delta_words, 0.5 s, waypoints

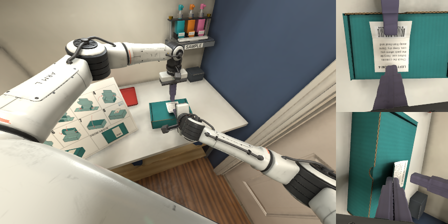R 42 454 403, -15 57 81, -11 -82 56, 0. L 25 439 486, 0 100 0, -95 0 -31, 0. Base. Head 21 49. Camera 550, 0 75 66, 100 0 0

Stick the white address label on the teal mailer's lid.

R down 3 tipaway 0 L right 1 down 34 near 4 tipaway 0 E499500
